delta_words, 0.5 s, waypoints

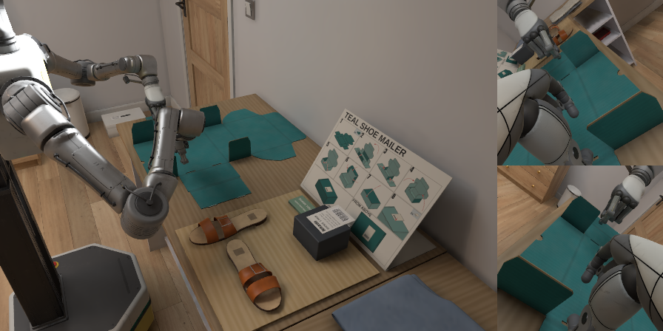R -246 778 1166, -4 100 8, -45 -9 89, 29, tips 14 19 123, 17 82 124, 6 47 80, -11 43 72. L -371 778 1413, 3 100 -8, -45 9 89, 29, tips 14 -19 123, 16 -82 124, 6 -47 81, -11 -43 72. Base. Camera 857, 0 57 82, 100 0 0

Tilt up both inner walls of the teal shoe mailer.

R right 92 down 10 near 46 tipaway 0 open 1t500500500m500500500r500501499 L right 19 down 11 away 101 tipaway 0 close 1t500500500i500500500m500500500r500500500 B500500500
